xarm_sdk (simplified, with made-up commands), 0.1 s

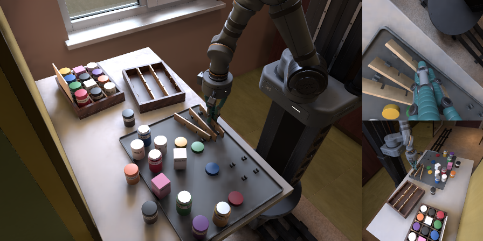R 345 -95 32, 0 0 -100, -100 9 0, 11. Camera 853 464 779, -38 -58 -72, -84 53 2
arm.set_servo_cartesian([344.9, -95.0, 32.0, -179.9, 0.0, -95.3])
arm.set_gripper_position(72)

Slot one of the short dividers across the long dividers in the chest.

arm.set_servo_cartesian([344.9, -94.9, 36.5, -179.9, 0.0, -95.3])
arm.set_gripper_position(0)
